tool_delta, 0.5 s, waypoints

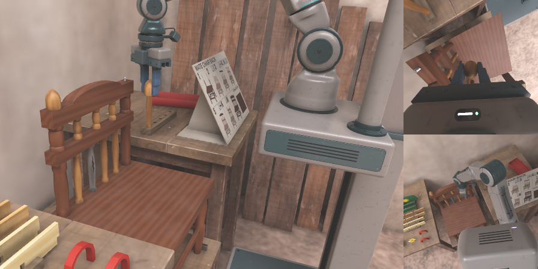R -128 252 929, 0 100 1, 79 0 -61, 30. Base. Camera 1255, 3 38 93, 100 -8 0

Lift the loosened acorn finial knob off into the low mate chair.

R470517619500500615490 B500500500
